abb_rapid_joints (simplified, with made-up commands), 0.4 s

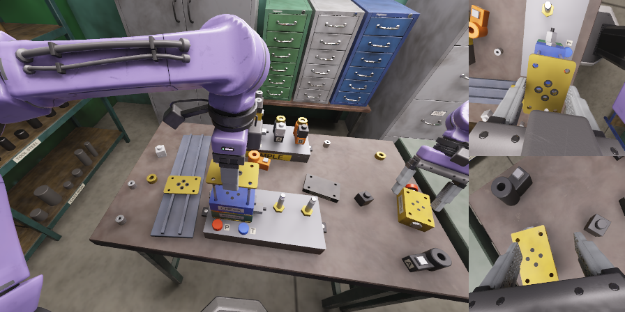R joints 140 65 32 85 -7 -130 83, 423 -438 74, -41 23 -88, 46 89 1, 78. L joints 131 27 83 107 -15 -111 21, 367 27 210, -1 0 -100, -100 6 1, 61. Torso joints 642. Base. Camera 129 6 516, 67 5 -74, 8 -100 0
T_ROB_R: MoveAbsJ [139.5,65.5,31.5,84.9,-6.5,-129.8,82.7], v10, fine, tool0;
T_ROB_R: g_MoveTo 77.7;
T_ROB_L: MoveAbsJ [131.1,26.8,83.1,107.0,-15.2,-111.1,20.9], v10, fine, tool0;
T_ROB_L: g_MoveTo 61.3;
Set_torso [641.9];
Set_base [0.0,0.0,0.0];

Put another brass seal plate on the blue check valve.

T_ROB_R: MoveAbsJ [135.7,64.5,32.9,79.4,-8.3,-132.6,75.1], v100, fine, tool0;
T_ROB_L: MoveAbsJ [131.1,26.9,83.0,107.1,-15.2,-111.1,21.0], v10, fine, tool0;
T_ROB_L: g_MoveTo 51.0;
